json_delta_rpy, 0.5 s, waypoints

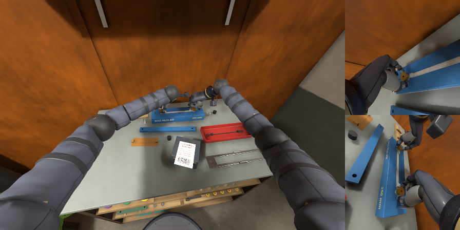R 706 -140 72, 20 -1 -98, 30 95 5, 13, tips 15 27 125, 15 67 126, 6 43 74, -10 40 66, -22 39 59. L 685 67 73, -2 20 -98, -93 -36 -5, 13, tips 15 -27 124, 15 -67 126, 7 -43 74, -10 -40 66, -21 -39 60. Base. Head 0 43. Camera 134 -1 547, 73 0 -68, 0 -100 0

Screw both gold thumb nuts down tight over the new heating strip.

{"right": {"position": {"x": -0.8, "y": 0.6, "z": -0.7}, "rotation": {"roll": -0.5, "pitch": 0.5, "yaw": -28.4}, "grip": 0.00, "thumb": {"thumb_x": 1.4, "thumb_y": 11.8, "thumb_z": -3.4}, "index": {"index_x": 2.2, "index_y": -11.3, "index_z": -3.4}, "middle": {"middle_x": 0.0, "middle_y": 0.1, "middle_z": -2.9}, "ring": {"ring_x": 0.0, "ring_y": 0.0, "ring_z": -3.0}, "little": {"little_x": 1.2, "little_y": 1.0, "little_z": -3.4}}, "left": {"position": {"x": -1.4, "y": 1.1, "z": 0.3}, "rotation": {"roll": 0.1, "pitch": 0.1, "yaw": -28.3}, "grip": 0.00, "thumb": {"thumb_x": 1.4, "thumb_y": -17.2, "thumb_z": -4.7}, "index": {"index_x": 3.0, "index_y": 17.6, "index_z": -5.1}, "middle": {"middle_x": 0.0, "middle_y": -0.1, "middle_z": -4.2}, "ring": {"ring_x": 0.0, "ring_y": 0.0, "ring_z": -4.2}, "little": {"little_x": 0.8, "little_y": -0.1, "little_z": -4.2}}, "head": {"pan": 0.1, "tilt": 0.0}}
